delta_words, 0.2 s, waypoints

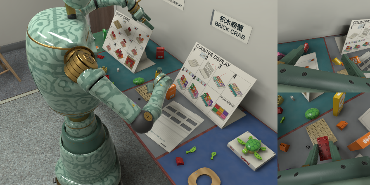R 79 878 1027, -17 77 62, 97 1 25, 30. L 66 624 1348, 70 71 9, 12 0 -99, 108. Base. Camera 956, 0 66 75, 100 0 0

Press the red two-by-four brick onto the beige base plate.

R left 14 down 4 away 49 ccw 11 close 30 L right 0 tipaway 0 B500500500
